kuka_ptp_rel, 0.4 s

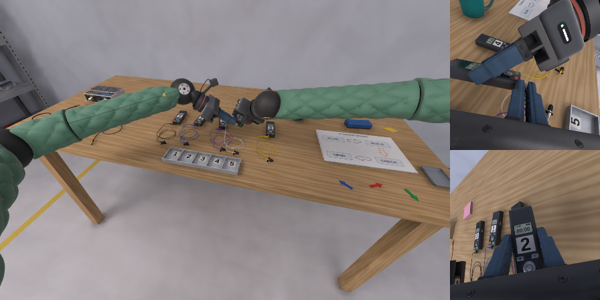R joints 99 37 -105 113 -140 46 111, 845 3 89, 71 40 -58, 5 -85 -52, 37. L joints 76 46 -76 105 -64 48 -41, 781 29 101, 4 -84 -54, -100 -5 1, 4. Torso joints 509. Camera 148 8 478, 77 6 -64, 8 -100 0

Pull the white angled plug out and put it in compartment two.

R: PTP_REL {A1 0.02, A2 0.02, A3 0.02, A4 0.07, A5 -0.02, A6 0.05, A7 0.02}
R: GRIP(0.7)
L: PTP_REL {A1 -0.84, A2 -0.69, A3 1.23, A4 -1.24, A5 4.42, A6 4.47, A7 -3.23}
L: GRIP(0.4)
